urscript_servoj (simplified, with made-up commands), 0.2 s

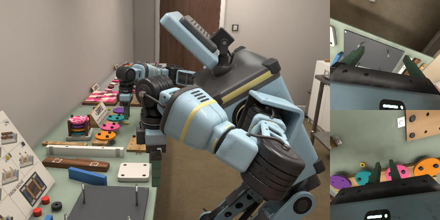R joints 111 65 -72 107 88 -100 49, 487 -367 82, 0 -1 -100, 14 99 -1, 25. L joints 136 76 -80 118 106 -110 45, 401 384 202, 0 0 -100, 0 100 0, 110. Torso joints 352. Base. Camera 448 1102 604, -10 -94 -32, -100 10 2
right: servoj([1.9304, 1.1351, -1.2644, 1.8653, 1.5354, -1.7369, 0.8599])
right: rq_move(198)
left: servoj([2.3822, 1.3187, -1.3988, 2.0585, 1.8445, -1.9214, 0.7938])
left: rq_move(0)
set_torso([0.352])
set_base([0.000, 0.000, 0.0000])

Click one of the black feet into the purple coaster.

right: servoj([1.9149, 1.0766, -1.2555, 1.9679, 1.5435, -1.7447, 1.0187])
set_base([0.000, 0.000, -0.0001])
